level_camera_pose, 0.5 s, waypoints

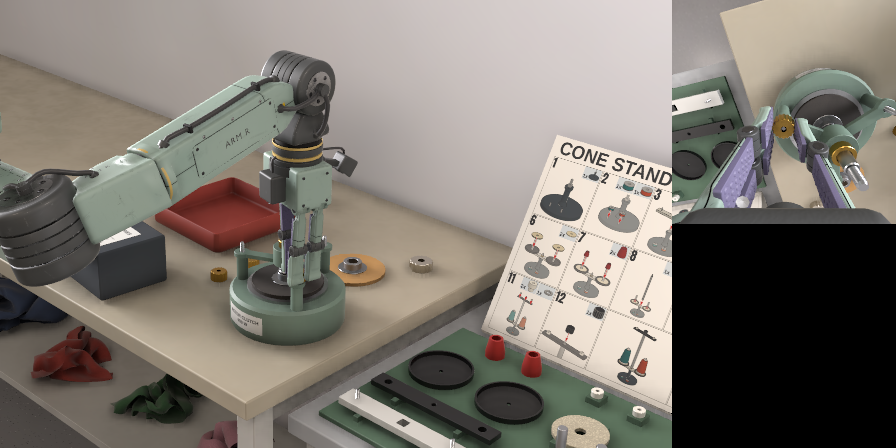R -37 655 1303, 0 100 0, -55 0 83, 23. Base. Camera 1571, 1 42 91, 100 -2 0
R491664576500600500445500583023 B500500500

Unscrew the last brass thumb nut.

R491664576500600500541500591035
